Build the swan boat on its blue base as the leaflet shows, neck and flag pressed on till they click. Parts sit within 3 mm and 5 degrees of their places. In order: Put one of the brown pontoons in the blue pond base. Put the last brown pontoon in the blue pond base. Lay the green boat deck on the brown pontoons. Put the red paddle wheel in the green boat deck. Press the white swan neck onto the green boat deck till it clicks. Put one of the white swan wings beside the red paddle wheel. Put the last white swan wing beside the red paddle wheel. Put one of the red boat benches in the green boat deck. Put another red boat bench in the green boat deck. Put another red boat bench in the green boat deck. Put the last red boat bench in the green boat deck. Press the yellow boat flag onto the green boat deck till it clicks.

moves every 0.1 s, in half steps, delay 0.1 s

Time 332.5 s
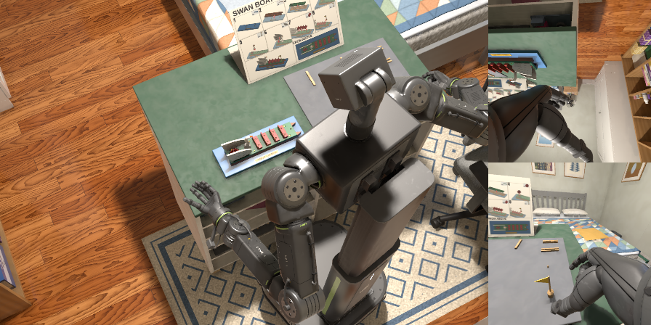C563 R651943550441581506510499600043t512502605i513577605m506537562r492534555l482533550e662868466 L447904432416472546487428432081t513510603i518411604m503410605r489410602l476412586e526875342

hold
R498512499
hold
hold
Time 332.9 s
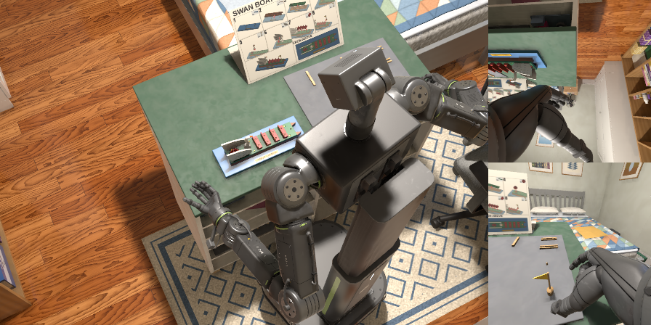C563 R651946550441581507511500599043t512502605i513577605m506537562r492534555l482533550e661870466 L447904432416472546487428432081t513510603i518411604m503410605r489410602l476412586e526875343

R492518501t500504500i499494500
R484528501t500510500i499488500
R473542503t500510500i500488500
R467552506500500497500t500509500i500489500
R469552505t500508500i500495500
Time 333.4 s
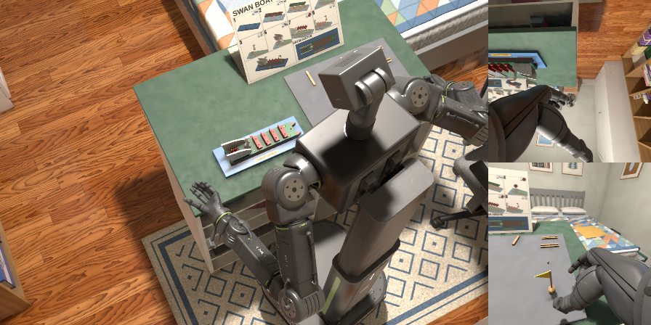C563 R649948550441581507511500599030t512509605i512566605m506537562r492534555l482533550e659872467 L447904432416472546487428432081t513510603i518411604m503410605r489410602l476412586e526875343

R475542504t500499500i500497500
R484528501t501504499i501492499m500500499r500500499l500500499
Rt500503500i500499500m500500501r500500501l501500500
Rt500504500i500498500m500500501r500500501
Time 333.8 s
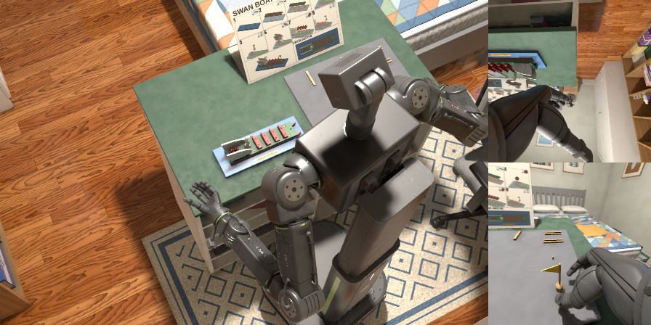C563 R645954551442581506511500599021t512514605i513559605m506537562r492534555l482533550e656876469 L447904432415472546487428432081t513510603i518411604m503410605r489410602l476412586e526875343

Rt501507499i501495499m500500499r500500499l500500499
Rt500501500i500502500m499500500r499500500l499500500
hold
Rm500500501r500500501l500500501
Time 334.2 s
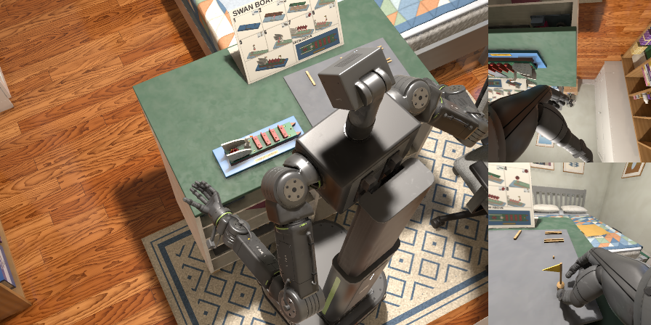C563 R645954551442581506511500599013t513520604i513556605m505537561r492534555l482533549e656876469 L447904432416472546487428432081t513510603i518411604m503410605r489410602l476412586e526875343

R498512499
R497514500
R497518500
hold
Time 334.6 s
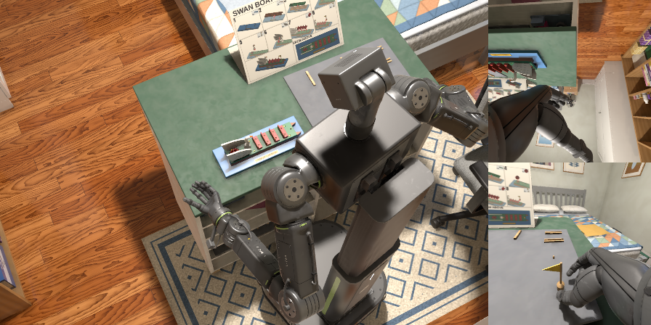C563 R645955551442581506511500599018t513518605i513560605m505537562r492534555l482533550e656876469 L447904432416472546487428432081t513510603i518411604m503410605r489410602l476412586e525875342

hold
hold
hold
R494514501
R490520500
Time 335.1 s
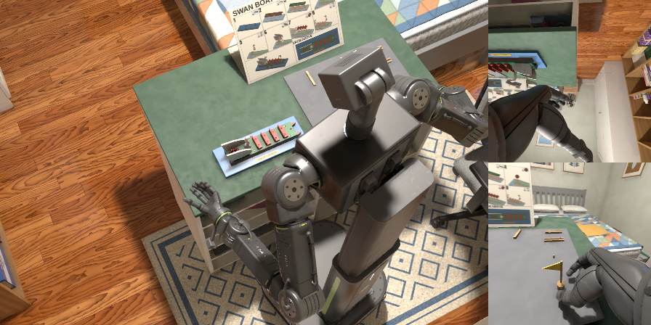C563 R644955551442581506511500599018t513518605i513560605m505537562r492534555l482533550e655876469 L447904432416472546487428432081t513510603i518411604m503410605r489410602l476412586e525875342

R487524501
R487524501
R492520501
hold
